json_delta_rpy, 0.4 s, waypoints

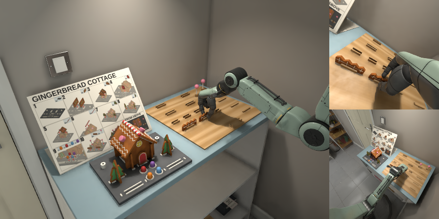R 582 143 36, 6 1 -100, 98 16 6, 7, tips 19 38 148, 21 75 149, 8 52 89, -13 48 79. Camera -253 689 631, 80 -32 -50, -39 -92 -4

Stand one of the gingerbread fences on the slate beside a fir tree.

{"arm": {"position": {"x": -0.3, "y": 0.6, "z": -0.9}, "rotation": {"roll": 0.2, "pitch": -0.4, "yaw": 0.3}, "grip": 0.02, "thumb": {"thumb_x": 0.3, "thumb_y": 5.3, "thumb_z": -1.3}, "index": {"index_x": 0.1, "index_y": -4.7, "index_z": -1.3}, "middle": {"middle_x": -0.2, "middle_y": 0.2, "middle_z": -2.3}, "ring": {"ring_x": 0.0, "ring_y": 0.0, "ring_z": -0.6}}}
